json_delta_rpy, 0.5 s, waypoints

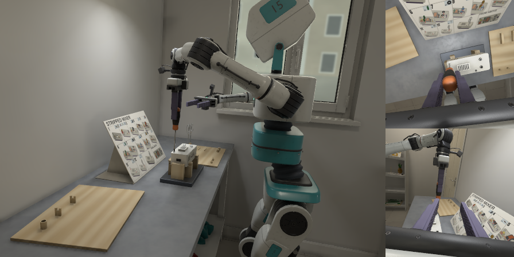R 453 -226 329, 30 95 -6, 95 -30 1, 55. L 476 34 301, 2 -2 -100, -10 -99 2, 29. Base. Camera 167 1175 486, 19 -96 -20, -98 -21 6

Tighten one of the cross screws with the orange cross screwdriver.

{"right": {"position": {"x": 0.5, "y": 0.0, "z": -0.2}}, "left": {"position": {"x": 2.5, "y": -1.9, "z": -4.1}, "rotation": {"roll": -0.1, "pitch": 0.1, "yaw": -66.6}, "grip": 0.00}}
